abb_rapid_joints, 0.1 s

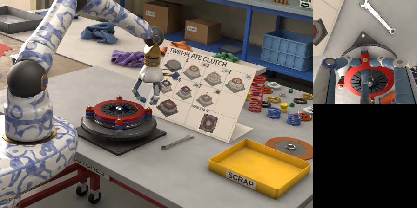R joints -29 51 -47 89 42 59 143, 580 -14 132, 0 1 -100, -99 -12 0, 24, tips 0 -20 132, 17 10 133, -18 10 133. Torso joints 594. Base. Camera -721 -1141 822, 71 60 -37, 66 -75 6
MoveAbsJ [-28.8,51.2,-47.4,88.8,42.3,59.4,142.8], vmax, fine, tool0;
g_MoveTo 24.2;
Set_thumb [0.0,-20.0,132.3];
Set_index [17.3,10.2,132.5];
Set_middle [-17.6,10.0,132.5];
Set_torso [594.4];
Set_base [0.0,0.0,0.0];

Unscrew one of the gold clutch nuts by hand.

MoveAbsJ [-28.7,51.5,-47.0,89.1,42.6,58.8,142.4], vmax, fine, tool0;
g_MoveTo 24.3;
Set_thumb [0.0,-20.3,132.1];
Set_index [17.5,10.4,132.7];
Set_middle [-17.7,10.7,132.8];
Set_base [-0.1,0.0,0.0];
